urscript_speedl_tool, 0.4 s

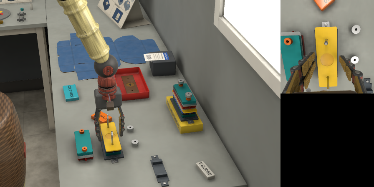R -122 999 1404, 1 100 0, 98 -1 20, 67. Base. Camera 1059, -1 51 86, 100 1 0

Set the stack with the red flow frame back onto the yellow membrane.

speedl(in_tool([-0.001, 0.000, -0.023, 0.00, 0.00, 0.00]), a=5)
rq_move(123)
set_base([0.000, 0.000, 0.000])
